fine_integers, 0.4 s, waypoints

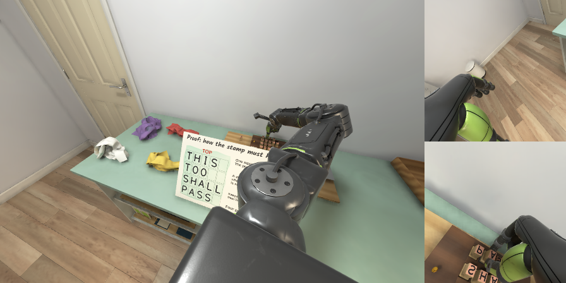R 108 -853 69, 0 0 -100, 11 -99 0, 4, tips 16 33 124, 16 59 125, 7 46 62, -10 43 56, -22 42 51. L 525 267 374, 0 0 -100, -100 0 0, 96, tips 15 12 123, 21 -106 124, 4 -106 125, -13 -107 122, -28 -104 102. Base. Head -60 40. Camera 63 -76 614, 38 -66 -65, -87 -50 0
10843,-85260,6895,31337,1657,-27,421,1570,3324,12408,1631,5933,12523,664,4556,6239,-1024,4279,5616,-2204,4216,5120,52465,26717,37439,22198,-22212,-16,9600,1509,1201,12308,2108,-10566,12423,399,-10619,12530,-1252,-10691,12154,-2812,-10437,10222,0,0,0,-10521,7014

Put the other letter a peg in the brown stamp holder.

10913,-85273,6018,31332,1674,-22,0,1719,4405,12104,1773,4889,12185,663,4557,6227,-1035,4306,5602,-2165,4220,5124,52450,26727,37438,22188,-22205,-25,9600,1509,1201,12308,2108,-10566,12424,399,-10619,12530,-1252,-10691,12154,-2812,-10436,10222,10,2,1,-10497,7004
